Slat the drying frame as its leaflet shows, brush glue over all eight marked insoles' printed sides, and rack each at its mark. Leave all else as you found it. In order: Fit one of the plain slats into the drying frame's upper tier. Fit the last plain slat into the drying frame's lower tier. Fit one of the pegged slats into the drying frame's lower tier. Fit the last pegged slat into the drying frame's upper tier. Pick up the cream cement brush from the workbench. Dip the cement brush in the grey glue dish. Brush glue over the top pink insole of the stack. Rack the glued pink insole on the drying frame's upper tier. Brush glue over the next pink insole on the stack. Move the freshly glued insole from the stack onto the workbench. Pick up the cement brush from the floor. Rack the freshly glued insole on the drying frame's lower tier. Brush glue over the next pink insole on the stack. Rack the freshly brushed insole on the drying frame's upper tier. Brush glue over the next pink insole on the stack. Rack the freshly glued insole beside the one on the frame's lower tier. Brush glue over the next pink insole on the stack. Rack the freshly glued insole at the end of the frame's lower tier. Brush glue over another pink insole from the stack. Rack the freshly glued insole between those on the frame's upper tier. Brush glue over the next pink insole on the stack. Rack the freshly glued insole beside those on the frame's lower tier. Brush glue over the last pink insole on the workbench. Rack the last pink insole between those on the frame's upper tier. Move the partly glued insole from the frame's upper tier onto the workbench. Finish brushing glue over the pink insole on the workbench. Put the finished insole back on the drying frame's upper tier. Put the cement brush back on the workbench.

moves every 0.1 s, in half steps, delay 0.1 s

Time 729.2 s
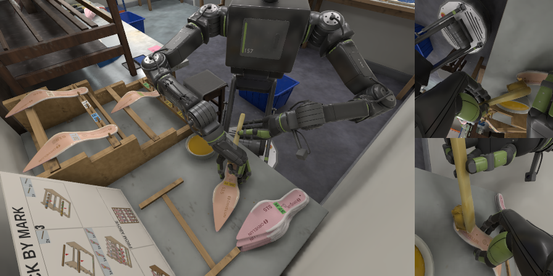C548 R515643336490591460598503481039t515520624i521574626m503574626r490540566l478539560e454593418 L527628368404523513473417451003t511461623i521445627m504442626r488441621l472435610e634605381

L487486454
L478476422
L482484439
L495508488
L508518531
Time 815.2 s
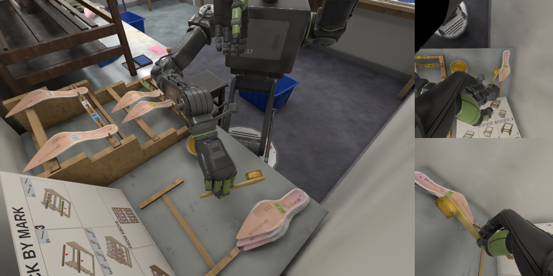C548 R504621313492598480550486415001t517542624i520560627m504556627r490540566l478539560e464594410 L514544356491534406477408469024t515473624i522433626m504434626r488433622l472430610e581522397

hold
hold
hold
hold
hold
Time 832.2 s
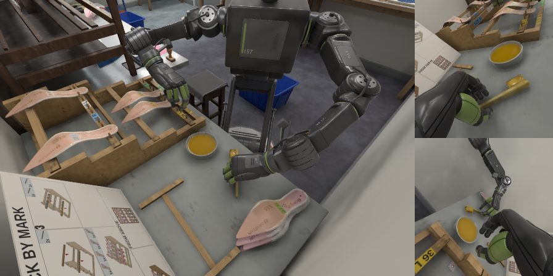C548 R474610386505598478581483444024t512528624i521567625m504567626r490540566l478539560e426593473 L522640336494598517599508490024t515473624i522433626m504434626r488433622l472430610e606589371

L502506501
L502508501
L502508501
L503506500
L503506500
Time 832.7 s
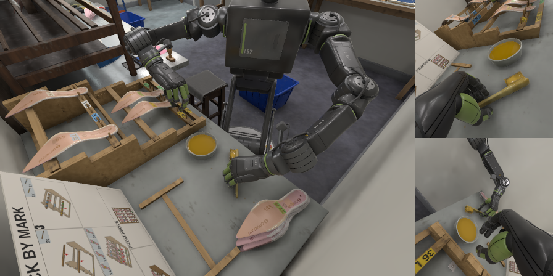C548 R474610386505598478581483444024t512528624i521567625m504567626r490540566l478539560e426593473 L522643336494598517599508490024t515473624i522433626m504434626r488433622l472430610e605590371

L503506503
L503498503
hold
L502498501
hold
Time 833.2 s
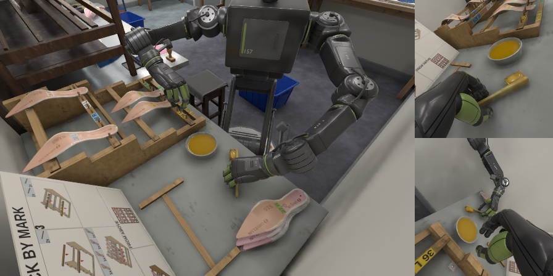C548 R474610386505598478581483444024t512528624i521567625m504567626r490540566l478539560e426593473 L522643336494598517599508490024t515473624i522433626m504434626r488433622l472430610e605590371

hold
hold
Lt500501500
L502496501
L500494503499502502500
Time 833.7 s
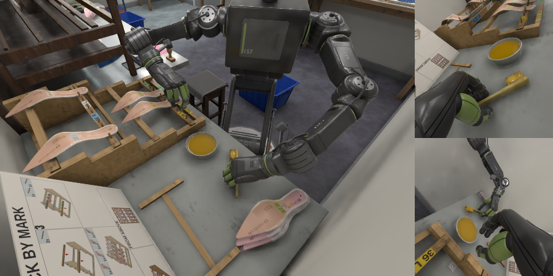C548 R474610386505597478581483444024t512528624i521567625m504567626r490540566l478539560e426593473 L522643336494598517599508490025t515473624i522433626m504434626r488433622l472430610e605590371

hold
hold
hold
L503496503t501493500i500507499m500507499r500507500l500505500
Lt501486500i500506500m500508500
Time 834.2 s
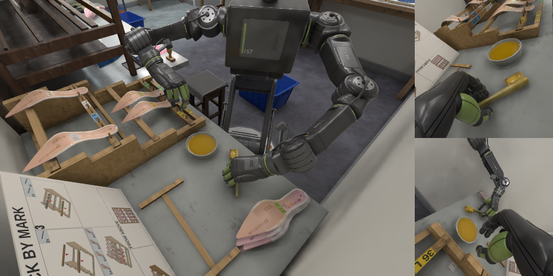C548 R474610386505598478581483444024t512528624i521567625m504567626r490540566l478539560e426593473 L522642336493598516599509489023t515473624i522435626m504435626r488434622l472431610e606590371

Lt502486500i500506500r500508500
Li500506500m500503500r500505500
Li500506500
Lt500495498i499506499m500502499
Lt500493497i499506499
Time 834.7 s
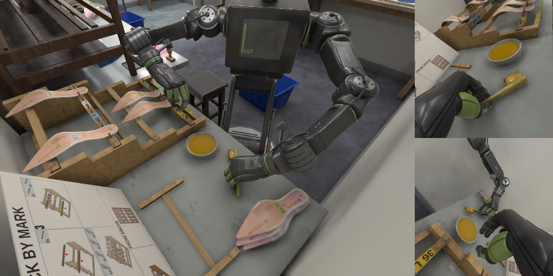C548 R474610386505598478581483444024t512528624i521567625m504567626r490540566l478539560e426593473 L522642336493598516599509489005t516461625i522442626m504441626r488442622l472435610e606590371

Lt499493497i499506499m500501500
Lt499491496
Lt499489496i499507499
Lt499487495m501501499
hold
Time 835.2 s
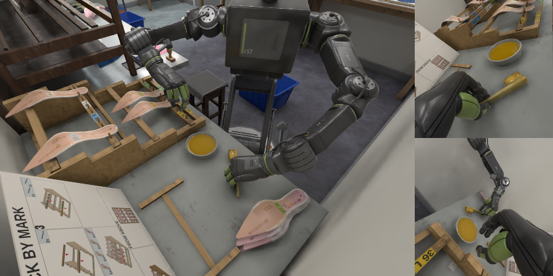C548 R474610386505598478581483444024t512528624i521567625m504567626r490540566l478539560e426593473 L522642336493598516599509489004t515460624i521442627m504441626r488442622l472435610e606590371

hold
hold
hold
hold
hold
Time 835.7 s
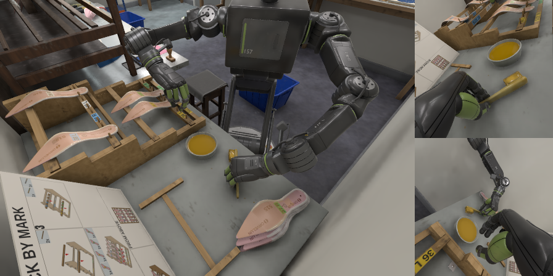C548 R474610386505597478581483444024t512528624i521567625m504567626r490540566l478539560e426593473 L522642336493598516599509489003t515460624i520442628m505441625r488442622l472435610e606590371

hold
hold
hold
hold
hold
